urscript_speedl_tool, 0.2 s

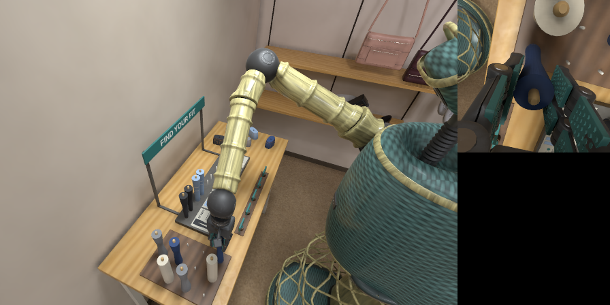R -2 802 412, -1 100 0, -92 -1 39, 33. Camera 963, 2 67 74, 100 -4 0

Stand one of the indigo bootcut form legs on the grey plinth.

speedl(in_tool([-0.024, 0.013, -0.174, 0.00, 0.00, 0.00]), a=5)
rq_move(219)
